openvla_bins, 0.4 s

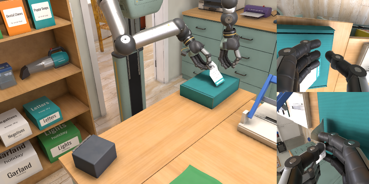R 354 -134 1230, 56 81 -16, -38 43 82, 0, tips 0 -5 144, 23 1 145, 0 8 147, -23 3 145. L 470 -139 1236, 19 90 41, 65 20 -74, 8, tips 0 14 145, 23 -13 146, 0 -12 146, -23 -12 146. Base. Camera 706, -7 -85 -52

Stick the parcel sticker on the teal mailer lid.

127 133 131 128 128 128 0 128 128 128 128 128 128 128 128 128 128 128 128 122 132 124 128 128 128 16 128 128 128 128 128 128 128 128 128 128 128 128 128 128 128
